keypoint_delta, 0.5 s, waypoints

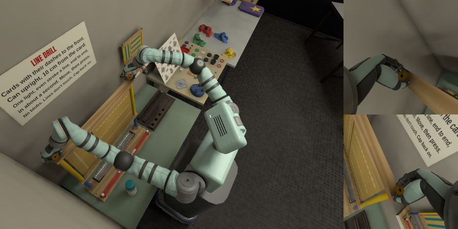R -163 858 793, 1 100 0, -100 1 1, 21, tips 12 24 104, 20 57 105, 5 59 104. L -428 857 299, 1 100 0, 77 0 64, 21, tips 14 -23 104, 20 -57 105, 5 -57 105. Base. Camera 1481, 8 84 54, 100 -10 0

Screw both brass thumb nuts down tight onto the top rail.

R499503500471499476531499523t503515495i499491498m500492498 L499503498494500463508500539t498494498i500502499m501503499 B500500500
